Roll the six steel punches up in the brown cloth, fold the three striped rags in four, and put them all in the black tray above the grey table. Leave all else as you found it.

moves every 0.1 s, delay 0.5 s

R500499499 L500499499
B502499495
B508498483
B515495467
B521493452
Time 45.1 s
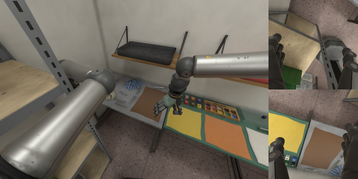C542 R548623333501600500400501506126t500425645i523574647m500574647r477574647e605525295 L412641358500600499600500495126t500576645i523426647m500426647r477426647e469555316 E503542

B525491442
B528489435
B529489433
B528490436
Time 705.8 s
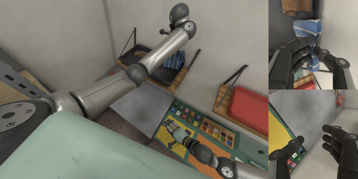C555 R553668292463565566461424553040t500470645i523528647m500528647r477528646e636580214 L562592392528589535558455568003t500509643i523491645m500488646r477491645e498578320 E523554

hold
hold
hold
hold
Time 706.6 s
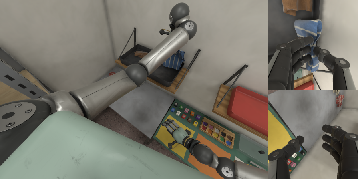C555 R553668292463565566461424553040t500470645i523528647m500528647r477528646e636580214 L562592392529589534558455568003t500509643i523491645m500488646r477491645e498578320 E523554

hold
hold
hold
hold
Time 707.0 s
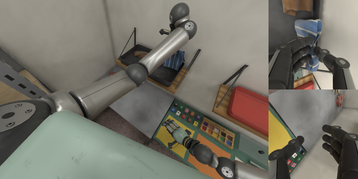C555 R553668292463565566461424553040t500470645i523528647m500528647r477528646e636580214 L562592392529589534558455568003t500509643i523491645m500488646r477491645e498578320 E523554

hold
hold
hold
hold
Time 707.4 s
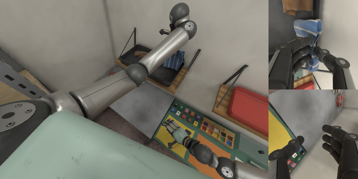C555 R553668292463565566461424553040t500470645i523528647m500528647r477528646e636580214 L562592392529589534558455568003t500509643i523491645m500488646r477491645e498578320 E523554

L498499500
L501500505502499498500
L505500509503499497500
L507501511504499497500
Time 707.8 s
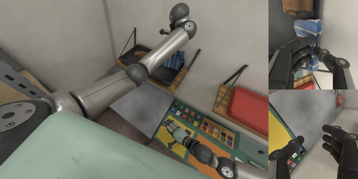C555 R553668292463565566461424553040t500470645i523528647m500528647r477528646e636580214 L562592392529589534558455568003t500509643i523491645m500488646r477491645e498578320 E523554

L507502511504499497500
L503506506503499498500
L499509502
R498499500 L496510498501500499500
L493510494
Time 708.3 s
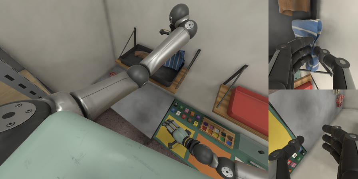C555 R553668292463565566461424553040t500470645i523528647m500528647r477528646e636580214 L564592396531588537556452567003t500509643i523491645m500488646r477491645e502577317 E523554

L490509490500500501500
L489507488499500502500e489515503
L489507486498500501500e485516505
L488508486497500501500e485514505
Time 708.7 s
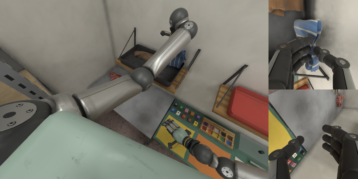C555 R553668292463565566461424553040t500470645i523528647m500528647r477528646e636580215 L566596399532586540554448566003t500509643i523491645m500488646r477491645e504580314 E523554

L487509485497500502500
L487509485497500502500
L487510485497500502500e484512504
L487509485497500503500e485511504
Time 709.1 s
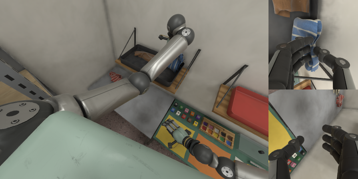C555 R553668292463565567461424553040t500470645i523528647m500528647r477528646e636580215 L563600395531586540555449566003t500509643i523491645m500488646r477491645e498587315 E523554

L491506490
L496501496499500500500
hold
hold
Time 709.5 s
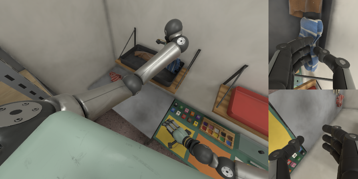C555 R553668292463565566461424553040t500470645i523528647m500528647r477528646e636580214 L558604388529589536556454568003t500509643i523491645m500488646r477491645e490593318 E523554

hold
hold
hold
L497498499
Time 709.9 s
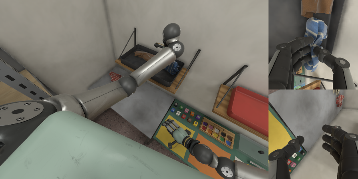C555 R553668292463565566461424553040t500470645i523528647m500528647r477528646e636580215 L556607385527590534557456570003t500509643i523491645m500488646r477491645e488595319 E523554

hold
hold
hold
hold
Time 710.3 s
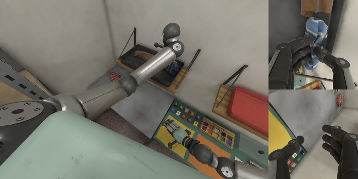C555 R553668292463565566461424553040t500470645i523528647m500528647r477528646e636580215 L556607385527590534557456570003t500509643i523491645m500488646r477491645e488595319 E523554

L494502493
L489505487e487514499
L487507485e484516498
L487506485e486512500
L488505486e486509501
L489505487e487508501
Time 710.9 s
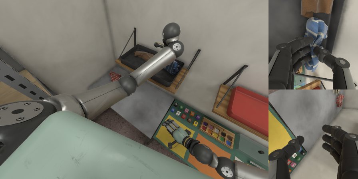C555 R553668292463565566461424553040t500470645i523528647m500528647r477528646e636580215 L555607385527590534557456570003t500509643i523491645m500488646r477491645e486596319 E523554

L489504487e487508500
L489503486e488510498
L488502487e490512495
L489503487e491513492
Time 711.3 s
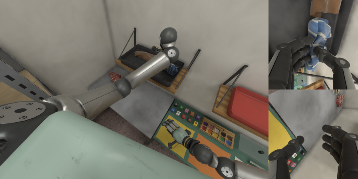C555 R553668292463565566461424553040t500470645i523528647m500528647r477528646e636580215 L551610379527590534557456569003t500509643i523491645m500488646r477491645e478602320 E523554

L490501488e491511493
L491500488501500499500e491509495
L491499489502500499500e490508496
L491499491502500499500
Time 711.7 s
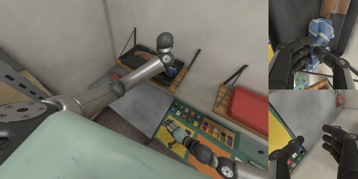C555 R553668292463565566461424553040t500470645i523528647m500528647r477528646e636580214 L547612373527590534557456569003t500509643i523491645m500488646r477491645e471606319 E523554

L494500494
hold
L499499499
hold
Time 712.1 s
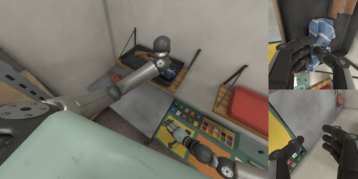C555 R553668292463565566461424553040t500470645i523528647m500528647r477528646e636580215 L543613368528589535557455569003t500509643i523491645m500488646r477491645e466611317 E523554

hold
hold
hold
hold
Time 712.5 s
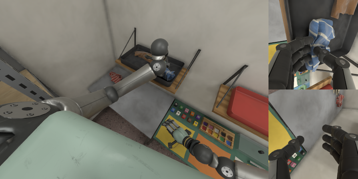C555 R553668292463565566461424553040t500470645i523528647m500528647r477528646e637580215 L542613366529589536556454568003t500509643i523491645m500488646r477491645e465612317 E523554

hold
L499497500500500499500
L504489507501500499500
L509479514502500499500
L511475516502500498500
L512475516502500498500
L512475517502500498500
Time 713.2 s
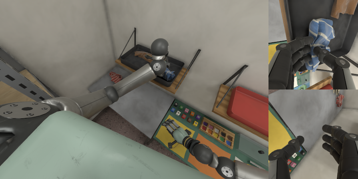C555 R553668292463565566461424553040t500470645i523528647m500528647r477528646e636580215 L542613366529589536556454568003t500509643i523491645m500488646r477491645e465612317 E523554

L511475517
L512477517501500499500
L513478519
L514481520
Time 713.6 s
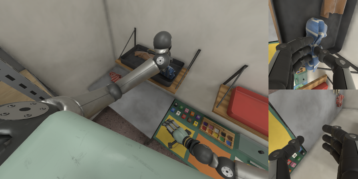C555 R553668292463565566461424553040t500470645i523528647m500528647r477528646e636580215 L546604372530587538555451567003t500509643i523491645m500488646r477491645e473606319 E523554

L514483520
L513489518
L511494517501500499500
L510497516502500499500
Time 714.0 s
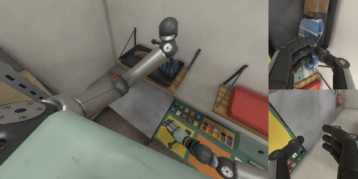C555 R553668292463565567461424553040t500470645i523528647m500528647r477528646e636580215 L552594380532586539555449567003t500509643i523491645m500488646r477491645e482597321 E523554

L510499515502500499500
L509500513
L507500511501500499500
L506500510502500498500
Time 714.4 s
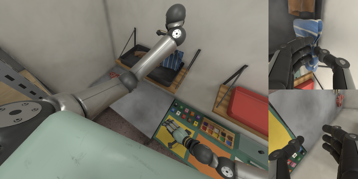C555 R553668292463565567461424553040t500470645i523528647m500528647r477528646e636580214 L559589389532586539555449567003t500509643i523491645m500488646r477491645e492588320 E523554

L505500508
L502500504
hold
L498499499
